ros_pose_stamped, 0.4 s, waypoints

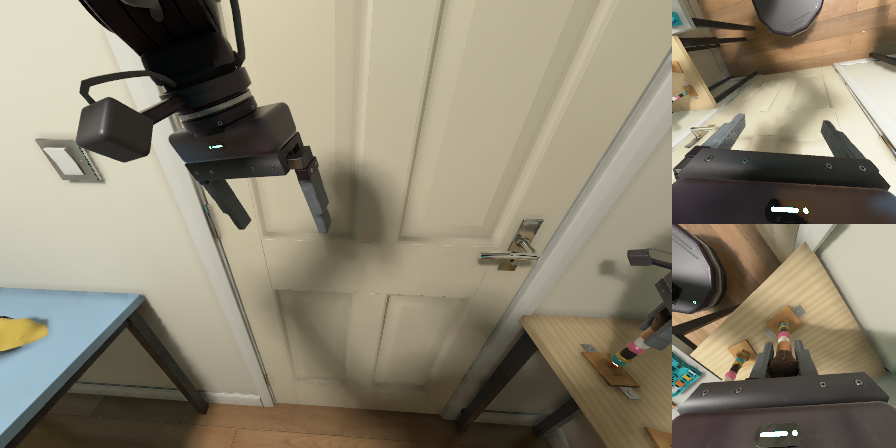R 310 -655 137, 0 0 -100, 70 -72 0, 30. L 388 24 406, 13 -25 -96, 44 88 -17, 110. Base. Camera 143 -15 549, 84 -11 -53, -13 -99 0
right_pose: {position: {x: 0.3104, y: -0.6545, z: 0.1367}, orientation: {x: -0.927, y: -0.376, z: 0.002, w: 0.001}}
right_gripper: {position: 0.0295}
left_pose: {position: {x: 0.3875, y: 0.0238, z: 0.4061}, orientation: {x: 0.220, y: 0.965, z: -0.111, w: 0.091}}
left_gripper: {position: 0.1100}
base: {forward: 0.0000, left: 0.0000, turn_left: 0.000}

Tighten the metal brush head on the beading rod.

right_pose: {position: {x: 0.3096, y: -0.6541, z: 0.1367}, orientation: {x: -0.999, y: 0.046, z: 0.001, w: 0.002}}
right_gripper: {position: 0.0237}
left_pose: {position: {x: 0.3871, y: 0.0249, z: 0.4063}, orientation: {x: 0.220, y: 0.965, z: -0.111, w: 0.091}}
base: {forward: 0.0002, left: -0.0003, turn_left: 0.001}
